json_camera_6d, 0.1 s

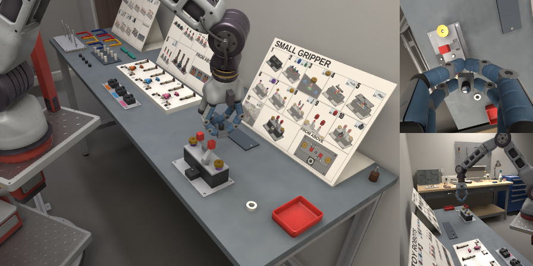R 50 -22 840, -4 72 69, 96 -17 23, 0, tips 18 -8 143, 18 4 142, -18 17 146, -18 -19 146. Camera 619, 0 -83 -56
{"arm": {"position": [0.050, -0.022, 0.840], "rotation": [-0.279, -0.674, 0.684, 0.959, -0.168, 0.226], "gripper": 0.000, "thumb": [0.018, -0.008, 0.143], "index": [0.018, 0.004, 0.142], "middle": [-0.018, 0.017, 0.146], "ring": [-0.018, -0.019, 0.146]}}

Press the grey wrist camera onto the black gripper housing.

{"arm": {"position": [0.026, -0.019, 0.837], "rotation": [-0.646, -0.558, 0.522, 0.756, -0.374, 0.537], "gripper": 0.000, "thumb": [0.018, -0.005, 0.141], "index": [0.018, -0.001, 0.139], "middle": [-0.018, -0.004, 0.137], "ring": [-0.018, 0.001, 0.138]}}
